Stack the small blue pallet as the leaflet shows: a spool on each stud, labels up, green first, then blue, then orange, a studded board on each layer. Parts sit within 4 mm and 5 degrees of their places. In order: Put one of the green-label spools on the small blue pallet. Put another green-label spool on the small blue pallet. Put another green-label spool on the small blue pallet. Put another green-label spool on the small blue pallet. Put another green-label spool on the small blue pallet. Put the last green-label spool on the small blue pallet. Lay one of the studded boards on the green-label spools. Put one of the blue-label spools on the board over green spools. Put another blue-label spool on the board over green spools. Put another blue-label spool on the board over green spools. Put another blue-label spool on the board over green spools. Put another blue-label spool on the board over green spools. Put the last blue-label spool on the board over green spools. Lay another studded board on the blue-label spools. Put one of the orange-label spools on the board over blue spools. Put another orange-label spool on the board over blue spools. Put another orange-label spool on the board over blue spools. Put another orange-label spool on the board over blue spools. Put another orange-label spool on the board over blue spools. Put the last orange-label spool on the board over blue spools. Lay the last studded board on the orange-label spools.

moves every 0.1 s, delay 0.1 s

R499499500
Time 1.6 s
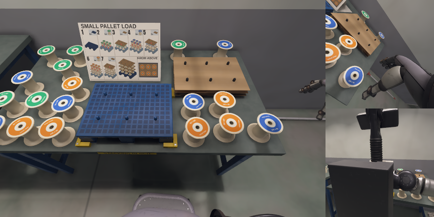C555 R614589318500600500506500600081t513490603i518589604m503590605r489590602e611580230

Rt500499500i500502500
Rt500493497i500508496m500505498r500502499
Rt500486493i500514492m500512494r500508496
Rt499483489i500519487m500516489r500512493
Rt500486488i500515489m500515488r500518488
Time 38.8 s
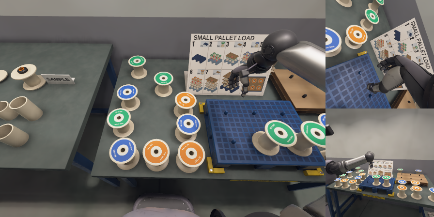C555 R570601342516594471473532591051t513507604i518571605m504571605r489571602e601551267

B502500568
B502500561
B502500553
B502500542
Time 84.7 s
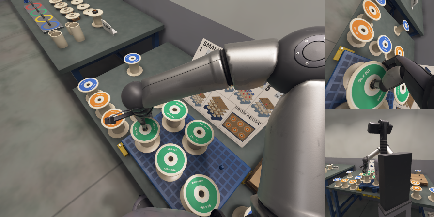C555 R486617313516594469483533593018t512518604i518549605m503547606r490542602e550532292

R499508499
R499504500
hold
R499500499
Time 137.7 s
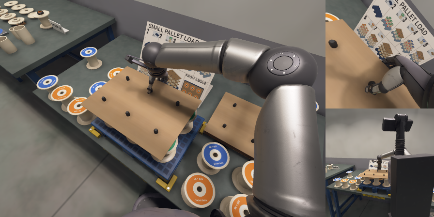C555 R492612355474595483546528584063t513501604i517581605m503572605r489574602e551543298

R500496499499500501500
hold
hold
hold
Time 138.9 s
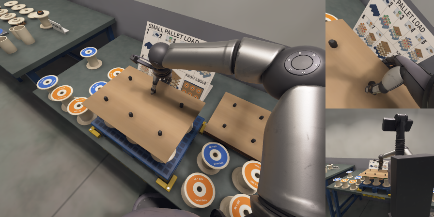C555 R496611353471594483546529584063t512501604i517581605m503572605r489574602e557541296

R505499495i500477501m500495500
hold
hold
hold
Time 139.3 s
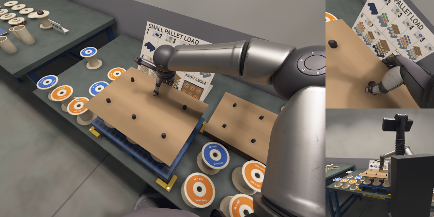C555 R498611351470594484545529584063t512501604i518581605m503572605r489574602e559540295

R499501499
R499504499
R499506498500499500500
R498506497
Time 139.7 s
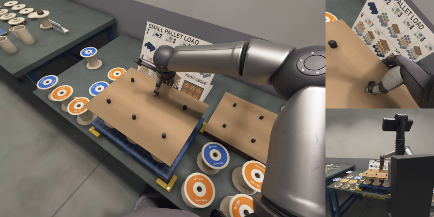C555 R498612351470594484545529584063t512501604i518581605m503572605r489574602e559541295

R498505497
R499504498500500501500
hold
hold
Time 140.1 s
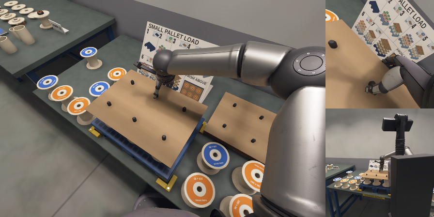C555 R498614351470594484545528585063t512501604i518581605m503572605r489574602e559541295

hold
R499500499500500500500t501516500i499488501m500498500r501498500
Rt500501500i500500501m500500501r500500501
Rt500499500i500501500m500502500r500502500
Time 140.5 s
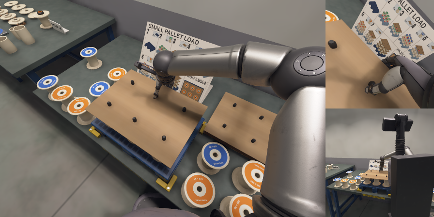C555 R498614351470594485545528585064t512500604i518581605m503572605r490574602e559541295

Rt500498500i500502500m500503500r500503500
Rt500498500i500502500m500504499r500504500
Rt500495500i500503501m500511500r500511500
R500500499t500488497i500511496m500516499r500516499
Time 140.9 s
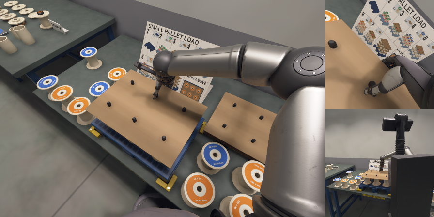C555 R498614351470594485545528585072t512497604i518586604m503577605r489578602e559541295

Rt501491498i500511496r500512499
Ri500507497
Ri500498501
R499499500i500495502m500501500
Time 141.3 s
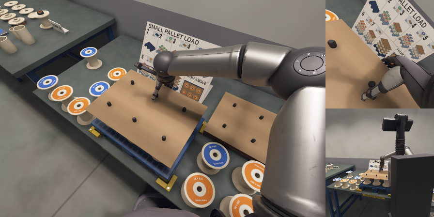C555 R498615351470594485545528585081t513487602i518596601m503591604r489592601e559541295

R500498501
R500493501
R500486500t500501500e503498498
R500479499
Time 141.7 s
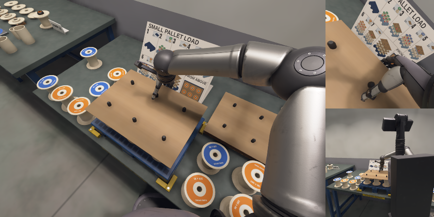C555 R498613351470594485545528585081t513487602i518592603m503592604r489592601e559541295

R499473499
R499475499
hold
hold
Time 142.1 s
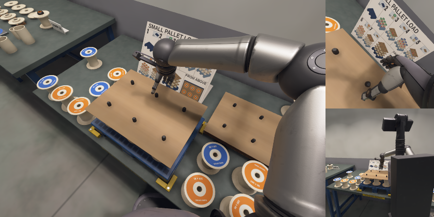C555 R498605351470594485545528585081t513488602i518592603m503592604r489592601e560538294

hold
hold
R503493499500499499500t499507503i500492503m500491501r500492501
R509487499t499511503i500488503m500488501r500488501
R522484498500497499500t500510502m500489501r500488501
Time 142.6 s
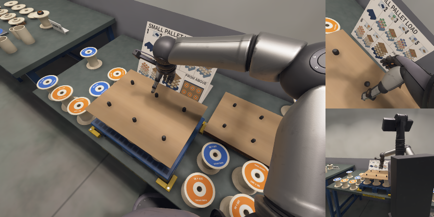C555 R499604351470594485545528585081t513489603i518590603m503590605r489590601e560538293

R535486496500496498500t500508500i500489500m500488500r500488500e530498487
R549490495501494498500t500511500i500490500m500494500r500495500e540502482
R558493495501492497500t500507501i500497500m500498500r500496500e545505477
R562496495501491497500t500502500i500499500m500497500r500497500e546507474
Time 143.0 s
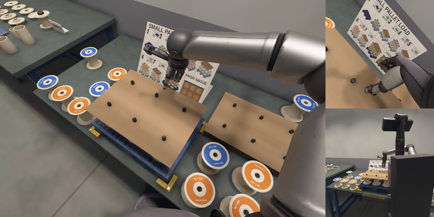C555 R507600350472595484542527587064t513500605i518576606m503576605r489576602e570537289

R564497494501490496500t500503500i500499500m500498500e544509472
R563499494501490496500t501515499i500491500m500495500e541512471
R563500494501489496500t500502500i500498500m500498500r500499500e538514470
R563501494501489496500t500509499i500494499m500495499e535517469
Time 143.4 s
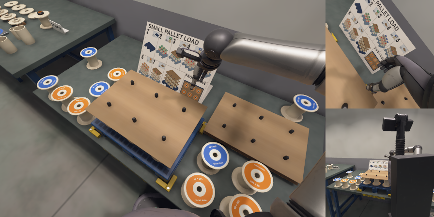C555 R533599349478596482531524592051t513509605i518571606m503573605r489572602e586540279

R563501494502489496500t499494500i500502500m500499500e532518469
R563502494502489496500i500502500m500501500e529519469
R563502494502489496500t500494500e525519470
R563503493502490496500m500501500e521520473
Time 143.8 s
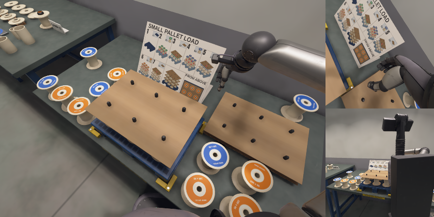C555 R556599347485597482519521596047t512510605i518570606m503570605r489572602e598546268

R563503493502490496500e518520474
R563502493502491496500e515519476
R562503494502491496500e512518480
R556503494501493497500
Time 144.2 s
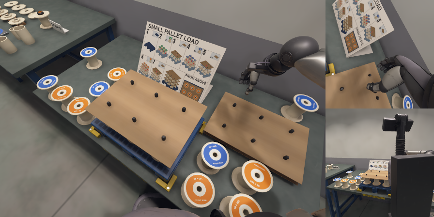C555 R580600345491598483508518598051t513507605i518571606m503571605r489572602e605553258

R548503495501494498500
R536502496
R525501497
R513500498
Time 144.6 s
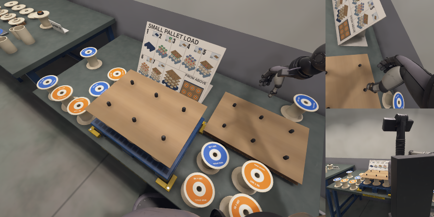C555 R597601344495599484501516599051t513507605i518571606m503571605r489572602e608557253

R505500499500500499500
hold
hold
hold
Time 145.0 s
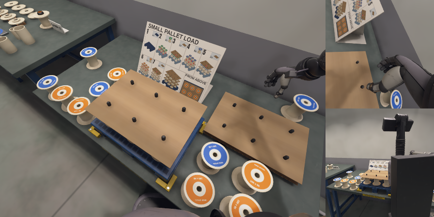C555 R602602343496599484500516599051t513507605i518571606m503571605r489572602e608558253

hold
hold
R498498500
hold
R498499500
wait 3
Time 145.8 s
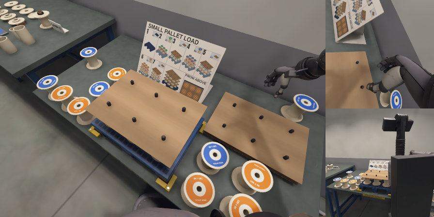C555 R602602343496599484500516599051t513507605i518571606m503571605r489572602e608558253

R499499500 B501499500
B508495500
B521488500
B533480499
